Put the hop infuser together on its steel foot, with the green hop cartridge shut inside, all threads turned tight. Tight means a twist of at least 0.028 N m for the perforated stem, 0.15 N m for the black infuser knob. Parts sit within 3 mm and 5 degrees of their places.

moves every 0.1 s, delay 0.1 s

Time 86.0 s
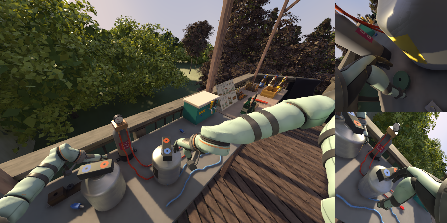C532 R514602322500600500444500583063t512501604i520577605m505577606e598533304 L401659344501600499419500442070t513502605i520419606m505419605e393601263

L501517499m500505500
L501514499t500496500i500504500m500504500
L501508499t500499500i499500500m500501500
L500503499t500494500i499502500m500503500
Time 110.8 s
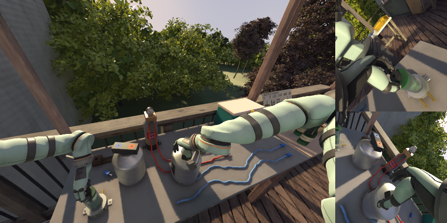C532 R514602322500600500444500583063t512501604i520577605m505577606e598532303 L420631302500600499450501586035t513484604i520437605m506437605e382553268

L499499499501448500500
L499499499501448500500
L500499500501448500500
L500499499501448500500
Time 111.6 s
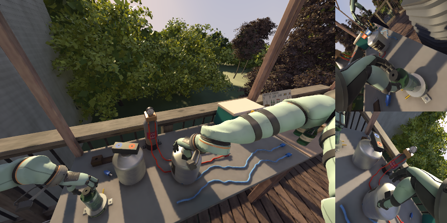C532 R514602322500600500444500583063t512501604i520577605m505577606e598533304 L418632303500600499413499451035t513484604i520437605m506437605e367552239

L502498498501468500500e499490491
Re500502500 L507500498501477499500e496514487
Re499501500 L506498499501486499500e493537479
L503498500500491500500e495553476
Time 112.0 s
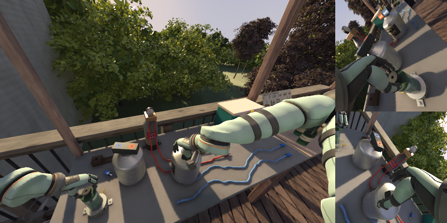C532 R514602322500600500444500583063t512501604i520577605m505577606e598532304 L420632302500600500435500424035t513485604i520437605m506437605e365556232

L498498499500490500500e499560473
L496498499501489500500e503553475
L498498499501490500500e506543482
L501498499501490500500e509539487
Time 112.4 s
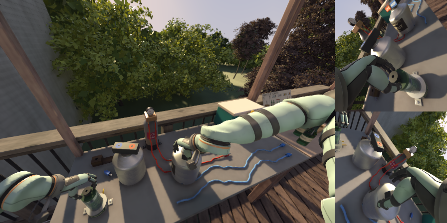C532 R514602322500600500444500583063t512501604i520577605m505577606e598533304 L419631303500600500447500415035t513485604i520437605m506437605e367578223

L501499499501490500500e511537490
L500499500500491500500e512534492
L500499499500491500500e513532495
L501498499500491501500e513529496
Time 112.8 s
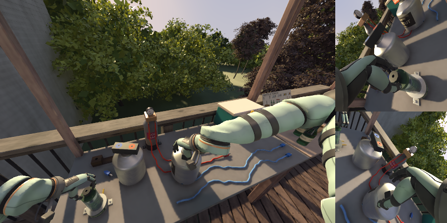C532 R514602322500600500444500583063t512501604i520577605m505577606e598533304 L419632303501600500458500409035t513485604i520437605m506437605e370590219

L501498499500491501500t500495500i500505500m500505500e514526498
L501498499501491500500e514523497
L501499499501493500500i500505500m500505500e512520498
L501499499500498501500t500496500i500505500m500505500e508513501
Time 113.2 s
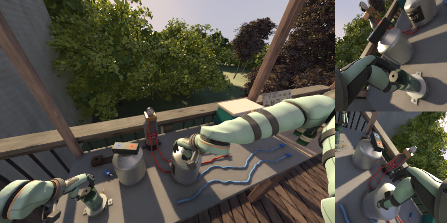C532 R514602322500600500444500583063t512501604i520577605m505577606e598533304 L419631302501600500472501404027t513481604i520442606m505442605e377604217

L500499499500513501500i500501500e504505502
L501499500500535500500t500499500i500502499m500501499
L501499500500549500500t500494499i499504499m500503499
L501499500500553500500t501489497i499507498m500505498
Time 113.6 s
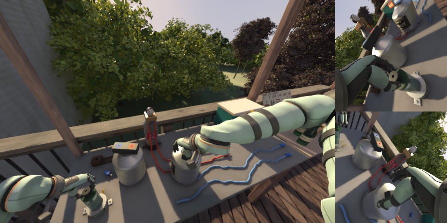C532 R514602322500600500444500583063t512501604i520577605m505577606e598533304 L419632303500600500433500425024t513480604i520443605m505444605e375601221

L501499500500553500500t501487497
L501498500500553499500t501487497i499508498m500506498
L501498500500553500500
L501498499500554500500t500487497
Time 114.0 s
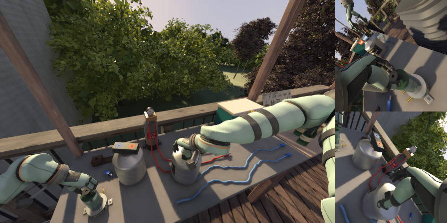C532 R514602322500600500444500583063t512501604i520577605m505577606e598533304 L419632303500600500401500486023t513479604i520444605m506444605e373593232

L501498499500554500500
L502498499500553501500
L502498499500553501500
L502498499499554501500
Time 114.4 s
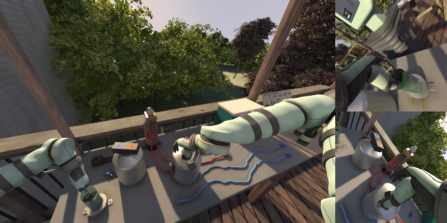C532 R514602322500600500444500583063t512501604i520577605m505577606e598532304 L420632302501600500428500570022t514479604i520444605m506445605e376579255

L501498499500554501500
L501498498500554501500
L501498498500554501500
L501498498500553501500
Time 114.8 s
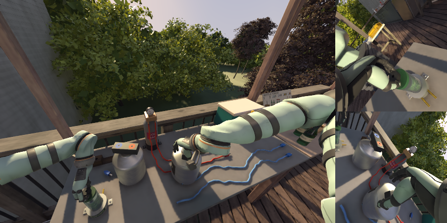C532 R514602322500600500444500583063t512501604i520577605m505577606e598532304 L420632302501600500502500600022t514479604i520444605m506445605e383566269

L501498498500553501500e515477518
L500498498501554501500
L500498498501554501500
L500498498500554501500t498487496i499507498
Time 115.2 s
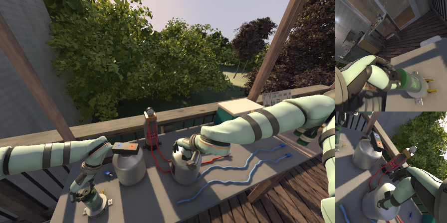C532 R514602322500600500444500583063t512501604i520577605m505577606e598533303 L419632302500600500566500575022t514479604i520444605m506445605e387559274

L500498499500554501500
L500498499501554500500
L499498499501554500500e492484490
L499498499500554500500
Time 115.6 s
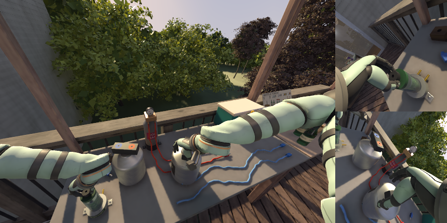C532 R514602322500600500444500583063t512501604i520577605m505577606e598533304 L419632302500600500600500493022t512479604i520444605m506444605e387548274

L500498498500547500500
L500498498501536500500
L500498499501529500500e497481491
L502499500501527500500e521457508
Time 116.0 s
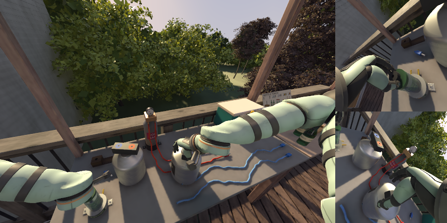C532 R514602322500600500444500583063t512501604i520577605m505577606e598533304 L419632302500600500579500439022t512479604i520444605m506444605e384541268

L501498499500521499500e539448517
L499497498499510500500
Le508491503
L499498499
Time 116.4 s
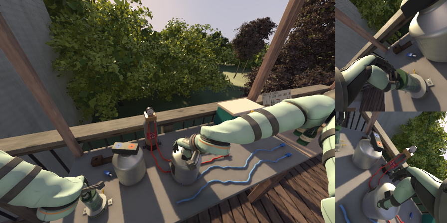C532 R514602322500600500444500583063t512501604i520577605m505577606e597532303 L418632302500600500566500425022t512479604i520444605m506444605e393527272

hold
Lt500493499i499504500m500504499
Lt500499500i500501500m500501500
Lt500501500i500499500m500499500
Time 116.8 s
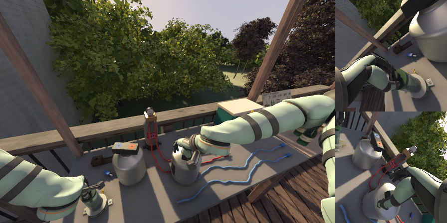C532 R514602322500600500444500583063t512501604i520577605m505577606e598533304 L419632302500600500566500425024t512480604i520444606m506444605e394527273

Lt500501500i500498500m500498500
Lt500501500i500498500m500497500
Lt500502500i500497500m500497500
Lt499503500i500496500m500497500
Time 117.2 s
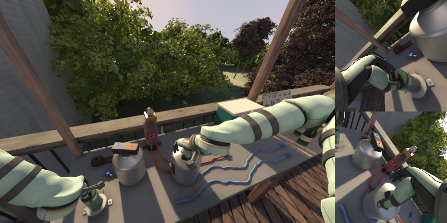C532 R514602322500600500444500583063t512501604i520577605m505577606e598533304 L419632302500600500566500425028t512481604i521441606m506441606e394527273

Lm500497500
Lt500501500
Lt501501500
hold
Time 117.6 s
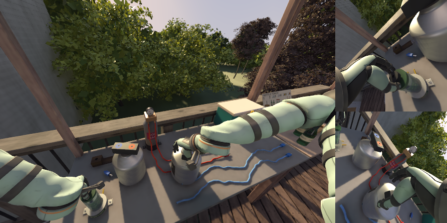C532 R514602322500600500444500583063t512501604i520577605m505577606e598533304 L419632302500600500566500425033t512484604i521438606m506438606e394527273

L500498499501499500500
L500498499501488500500e498508502
L501499498500468500500i499499500
L501499498500453500500
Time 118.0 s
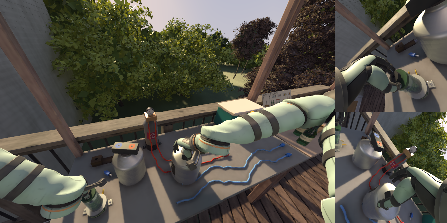C532 R514602322500600500444500583063t512501604i520577605m505577606e598532304 L419632302500600500582500442034t513484604i520438606m506438606e395530275

L502499499500448500500
L502499499500448500500
L501499499500448500500
L500499498500448500500
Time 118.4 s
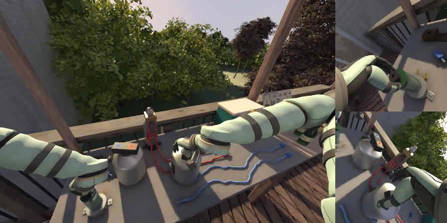C532 R514602322500600500444500583063t512501604i520577605m505577606e598532303 L419632302499600500598500518034t513484604i520437606m506438606e398537280

L500499498500448500500
L500499499500448500500
L501499500500448499500
L501499500500449499500
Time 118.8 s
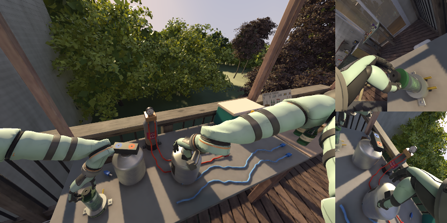C532 R514602322500600500444500583063t512501604i520577605m505577606e598532303 L420631302500600500555500583034t513484604i520437606m506438606e394545279

L500499499500449500500
L499499499500448500500
L499499499500448500500
L500499499500448500500
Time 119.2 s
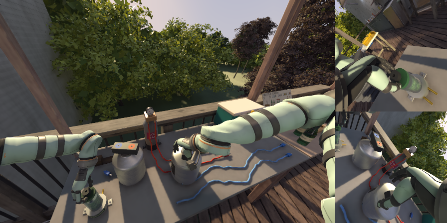C532 R514602322500600500444500583063t512501604i520577605m505577606e598532303 L420631302500600499479501598034t513484604i520437606m506438606e385553272

L500499500501448500500
L499499500501448500500
L499499499501448500500
L499499499501448500500
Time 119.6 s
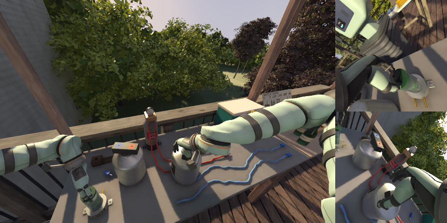C532 R514602322500600500444500583063t512501604i520577605m505577606e598532303 L419632302499600499415500553034t513484604i520437606m506438606e374558257

L500499499501448500500
L500499499501448500500
L500499499501448500500
L500499499501451500500
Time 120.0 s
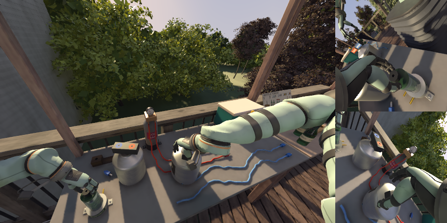C532 R514602322500600500444500583063t512501604i520577605m505577606e598532304 L419632303499600498403499476034t513484604i520437606m506438606e368557241

L501498498502458500500
L502498498501462500500
Re500499500 L503498498501471499500e498500489
Re499498500 L504498499501482498500e497517487
